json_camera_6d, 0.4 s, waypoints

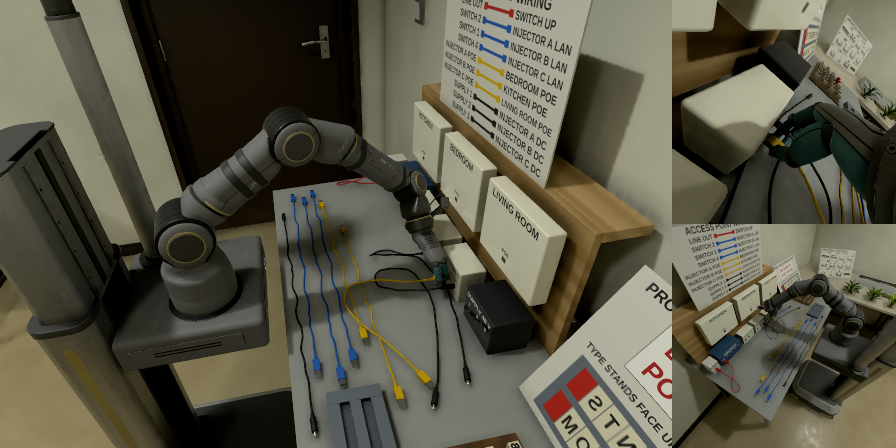R 232 119 954, 21 78 59, 17 57 -81, 8, tips 14 30 104, 21 50 105, 4 50 104. Base. Camera 1455, -7 -81 -58
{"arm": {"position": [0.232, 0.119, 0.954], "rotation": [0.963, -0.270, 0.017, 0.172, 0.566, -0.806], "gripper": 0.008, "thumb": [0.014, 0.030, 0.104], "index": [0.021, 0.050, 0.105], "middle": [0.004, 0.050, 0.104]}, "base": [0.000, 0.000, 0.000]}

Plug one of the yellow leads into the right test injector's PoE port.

{"arm": {"position": [0.239, 0.117, 0.956], "rotation": [0.963, -0.270, 0.017, 0.173, 0.566, -0.806], "gripper": 0.000, "thumb": [0.020, 0.068, 0.080], "index": [0.016, 0.030, 0.095], "middle": [0.004, 0.030, 0.093]}, "base": [0.000, 0.000, 0.000]}
